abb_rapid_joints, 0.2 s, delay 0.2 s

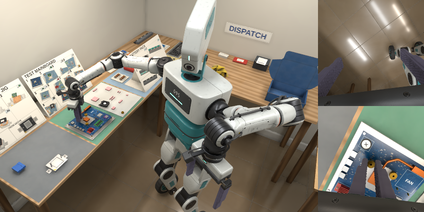R joints 74 60 -84 71 -95 80 -129, 512 -461 55, 0 0 -100, -64 -77 0, 16. L joints 1 134 7 91 135 -96 6, 362 447 415, 0 0 -100, 0 -100 0, 128. Torso joints 386. Base. Camera 767 748 1146, -44 -63 -64, -84 54 5
T_ROB_R: MoveAbsJ [74.3,59.6,-83.8,70.8,-95.1,80.5,-129.2], vmax, fine, tool0;
T_ROB_R: g_MoveTo 15.9;
T_ROB_L: MoveAbsJ [1.4,134.3,7.1,90.7,134.7,-95.9,5.6], vmax, fine, tool0;
T_ROB_L: g_MoveTo 128.0;
Set_torso [385.6];
Set_base [0.0,0.0,0.0];

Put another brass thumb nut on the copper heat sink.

T_ROB_R: MoveAbsJ [74.8,59.6,-84.7,70.7,-94.8,80.2,-76.5], vmax, fine, tool0;
T_ROB_R: g_MoveTo 0.2;
T_ROB_L: MoveAbsJ [1.3,134.4,7.2,90.6,134.8,-96.0,5.6], vmax, fine, tool0;
Set_base [0.2,0.0,0.0];
